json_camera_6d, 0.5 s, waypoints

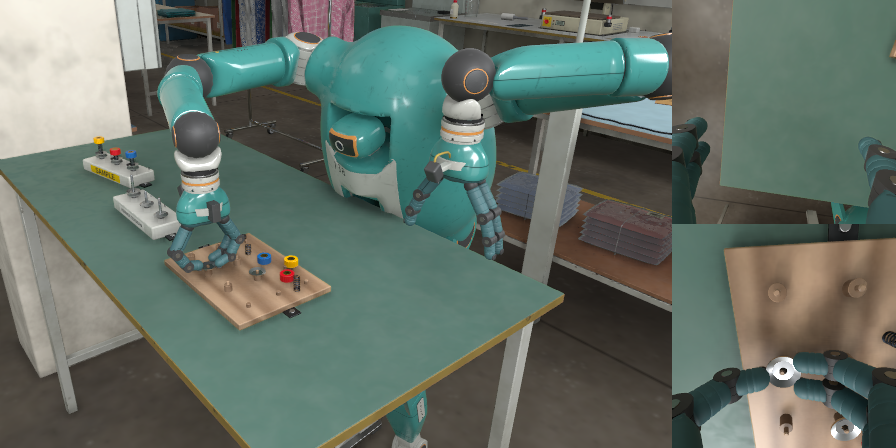R -219 74 1008, -1 90 43, 77 -27 58, 18, tips 0 -20 129, 12 15 131, -12 15 131. L 175 11 893, -2 90 43, -74 -30 60, 126, tips 0 75 145, 12 -74 147, -12 -74 147. Camera 531, 2 -90 -43
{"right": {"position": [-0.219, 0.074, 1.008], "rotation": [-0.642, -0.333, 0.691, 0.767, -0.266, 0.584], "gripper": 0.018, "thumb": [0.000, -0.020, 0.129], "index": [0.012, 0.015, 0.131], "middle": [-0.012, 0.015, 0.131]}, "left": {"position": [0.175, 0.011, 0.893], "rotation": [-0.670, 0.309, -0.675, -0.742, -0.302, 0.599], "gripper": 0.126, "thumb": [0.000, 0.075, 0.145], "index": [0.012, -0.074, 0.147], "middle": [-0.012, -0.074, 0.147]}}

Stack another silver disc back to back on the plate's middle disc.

{"right": {"position": [-0.249, 0.024, 1.040], "rotation": [-0.641, -0.340, 0.689, 0.768, -0.263, 0.584], "gripper": 0.003, "thumb": [0.000, -0.017, 0.128], "index": [0.012, 0.014, 0.131], "middle": [-0.012, 0.013, 0.130]}, "left": {"position": [0.174, 0.011, 0.893], "rotation": [-0.670, 0.308, -0.675, -0.742, -0.301, 0.599], "gripper": 0.126, "thumb": [0.000, 0.075, 0.145], "index": [0.012, -0.074, 0.147], "middle": [-0.012, -0.074, 0.147]}}
